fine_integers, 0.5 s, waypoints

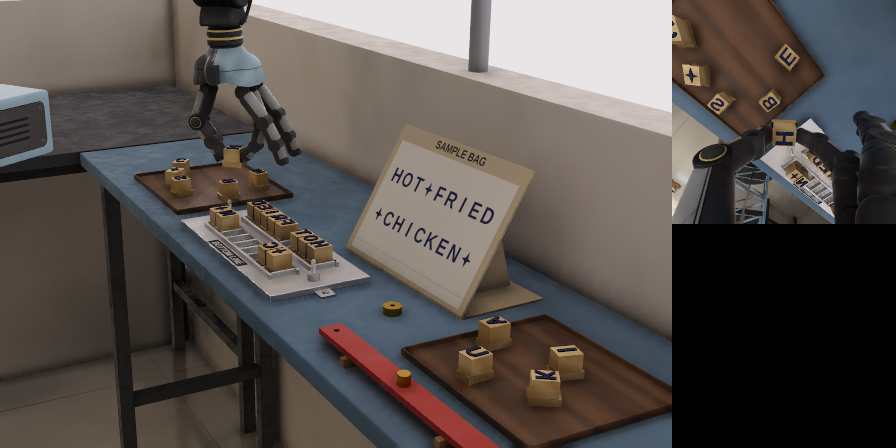R 632 -65 105, 1 -4 -100, 23 -97 4, 24, tips 0 -25 175, 30 98 175, 0 23 177, -30 98 175. Camera -700 -1039 535, 82 47 -33, 50 -87 0
63196,-6477,10527,30768,3529,64,2436,0,-2492,17532,3034,9846,17508,0,2274,17748,-3034,9814,17513

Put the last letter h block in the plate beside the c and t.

52631,-16658,10525,29671,9166,175,963,0,-1267,17152,3034,9679,17593,0,560,17177,-3034,9483,17626
